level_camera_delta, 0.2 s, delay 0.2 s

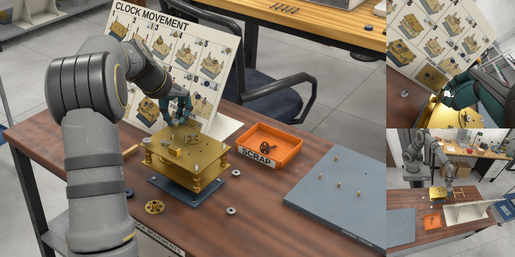R -45 584 870, -1 100 -1, 77 2 63, 10, tips 13 28 104, 20 51 105, 5 50 105. Base. Camera 702, 0 57 82, 100 1 0

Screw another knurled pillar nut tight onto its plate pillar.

R501499501500607498490t500511496i498493498m500492497 B500500500
